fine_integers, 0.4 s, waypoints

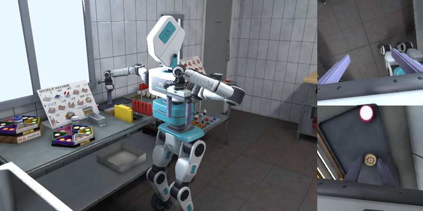R 99 -765 888, 0 1 -100, -32 -95 -1, 45. L 300 319 1106, 0 0 -100, 0 -100 0, 128. Base. Camera 1223 1250 1626, -61 -72 -32, -76 65 0
9940,-76466,88839,-30959,5026,-1,4488,30033,31922,110580,-31412,3,-3,12800,0,0,0

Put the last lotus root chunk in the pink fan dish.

9942,-76490,88637,-30969,5023,-20,4088,30027,31940,110592,-31412,3,-2,12800,-2,2,0
